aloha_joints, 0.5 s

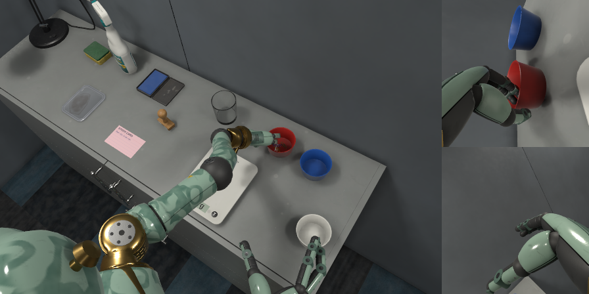R joints 145 28 81 131 43 51 3, 340 91 492, 21 96 -19, 98 -19 11, 81, tips 13 -10 103, 18 89 104, 3 90 105. L joints 78 29 -45 61 148 -57 -153, 417 530 42, 25 45 -86, -96 20 -18, 18, tips 13 -23 104, 18 -53 105, 4 -54 105. Torso joints 772. Camera 299 -46 1016, -2 52 -86, 98 -16 -12
[1.364, 0.511, -0.785, 1.056, 2.581, -0.991, -2.677, 0.22, 0.013, -0.023, 0.104, 0.018, -0.053, 0.105, 0.004, -0.054, 0.105, 2.529, 0.495, 1.405, 2.288, 0.755, 0.887, 0.060, 1.00, 0.013, -0.010, 0.103, 0.018, 0.089, 0.104, 0.003, 0.090, 0.105, 0.772]

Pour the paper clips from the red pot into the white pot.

[1.354, 0.515, -0.780, 1.040, 2.583, -0.985, -2.675, 0.01, 0.013, -0.031, 0.105, 0.018, -0.043, 0.106, 0.004, -0.044, 0.105, 2.529, 0.495, 1.405, 2.287, 0.755, 0.886, 0.060, 1.00, 0.013, -0.010, 0.103, 0.018, 0.089, 0.104, 0.003, 0.090, 0.105, 0.772]
